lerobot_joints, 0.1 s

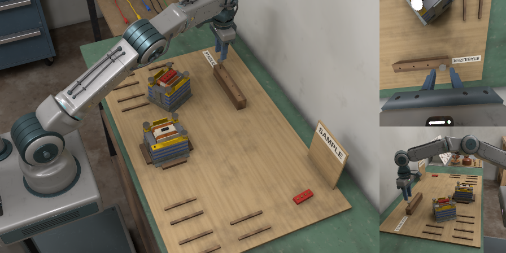R joints -10 60 25 45 -22 78 29, 714 233 130, 0 1 -100, 2 100 1, 34. Torso joints 457. Base. Camera 143 -849 1138, 25 61 -76, 92 -39 -1
{"j1.pos": -10.3, "j2.pos": 60.0, "j3.pos": 25.2, "j4.pos": 44.8, "j5.pos": -21.6, "j6.pos": 78.2, "j7.pos": 29.4, "grip.pos": 31, "t1.pos": 456.7, "forward.pos": 0.0, "left.pos": 0.0, "turn_left.pos": 0.0}

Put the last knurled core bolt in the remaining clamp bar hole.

{"j1.pos": -10.2, "j2.pos": 60.0, "j3.pos": 25.1, "j4.pos": 45.5, "j5.pos": -21.6, "j6.pos": 77.4, "j7.pos": 29.7, "grip.pos": 31, "t1.pos": 456.6, "forward.pos": 0.0, "left.pos": 0.0, "turn_left.pos": 0.0}
